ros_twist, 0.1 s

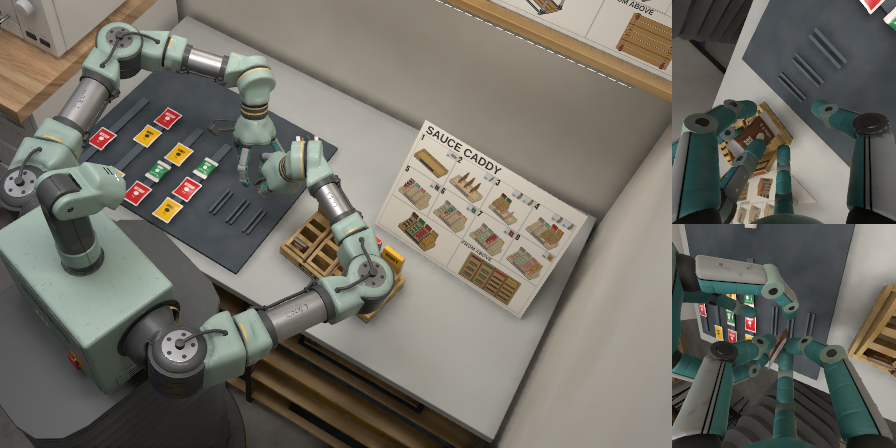R 499 75 181, 2 52 -85, -22 -83 -51, 8, tips 0 -19 146, 8 5 145, -6 6 146. L 503 121 164, -24 -28 -93, 7 95 -30, 68, tips 0 43 147, 36 -21 146, -36 -21 147. Base. Camera -181 -671 1575, 43 34 -84, 71 -70 9

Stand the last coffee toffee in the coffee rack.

right_twist: {linear: {x: 0.011, y: -0.061, z: -0.003}, angular: {x: -0.12, y: -0.37, z: 0.70}}
right_gripper: {position: 0.000}
right_thumb: {thumb_x: 0.000, thumb_y: 0.000, thumb_z: 0.000}
right_index: {index_x: 0.000, index_y: 0.000, index_z: 0.000}
right_middle: {middle_x: 0.000, middle_y: 0.000, middle_z: 0.000}
left_twist: {linear: {x: 0.118, y: 0.072, z: -0.048}, angular: {x: -0.24, y: -0.72, z: -0.84}}
left_gripper: {position: 0.056}
left_thumb: {thumb_x: 0.000, thumb_y: -0.030, thumb_z: -0.006}
left_index: {index_x: -0.019, index_y: 0.017, index_z: -0.007}
left_middle: {middle_x: 0.021, middle_y: 0.011, middle_z: -0.006}
cmd_vel: {linear: {x: 0.000, y: 0.000}, angular: {z: 0.00}}
